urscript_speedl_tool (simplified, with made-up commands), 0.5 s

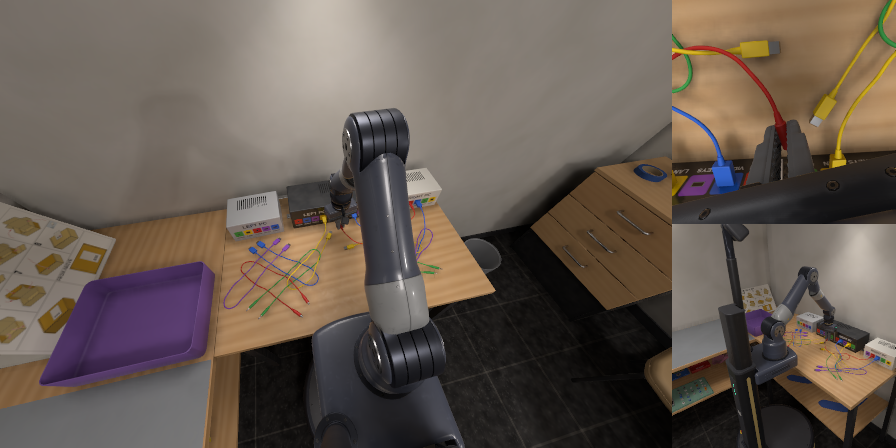R 18 710 535, 0 100 1, -91 0 -42, 10. Base. Head -12 53. Camera 770, 0 80 61, 100 0 0

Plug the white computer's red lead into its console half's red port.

speedl(in_tool([-0.034, -0.074, 0.000, 0.02, -0.06, 0.39]), a=5)
rq_move(255)
set_base([0.000, 0.000, 0.000])
set_head([0.00, 0.00])
